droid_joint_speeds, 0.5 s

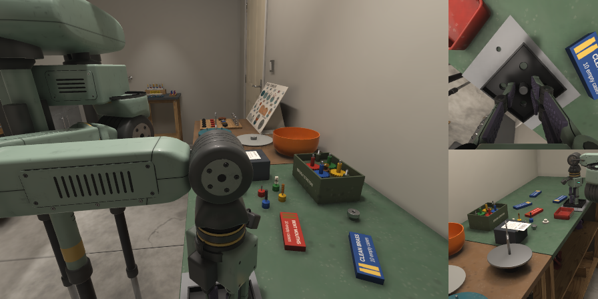R joints 118 97 -85 117 -81 91 -46, 447 -369 30, 0 0 -100, 71 -70 0, 30. Torso joints 617. Base. Camera 431 -610 382, 9 93 -35, 99 -10 -2

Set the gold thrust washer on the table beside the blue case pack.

[-0.11, 0.15, 0.20, -0.03, 0.22, 0.11, 0.13, 0.73, 0.000, 0.000, 0.000, 0.000]
